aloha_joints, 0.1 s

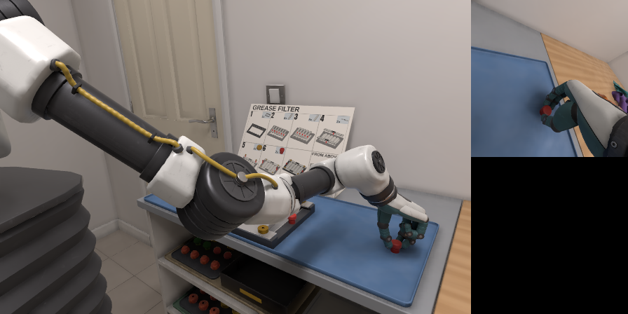R joints 17 43 57 15 -54 47, 427 -676 879, 0 0 -100, 52 -86 0, 16, tips 15 31 125, 24 62 125, 6 61 125, -10 40 64, -22 39 58. Torso joints 441. Base. Camera -228 -583 1284, 88 37 -30, 36 -93 -7
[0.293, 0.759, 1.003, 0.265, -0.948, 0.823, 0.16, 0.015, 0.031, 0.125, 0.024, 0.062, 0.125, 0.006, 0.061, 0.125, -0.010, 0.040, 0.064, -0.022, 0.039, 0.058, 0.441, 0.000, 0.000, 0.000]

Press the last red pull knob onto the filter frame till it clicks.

[0.284, 0.771, 1.032, 0.276, -0.970, 0.828, 0.01, 0.016, 0.043, 0.121, 0.023, 0.056, 0.123, 0.006, 0.054, 0.123, -0.010, 0.040, 0.061, -0.021, 0.039, 0.056, 0.441, 0.000, 0.000, 0.000]
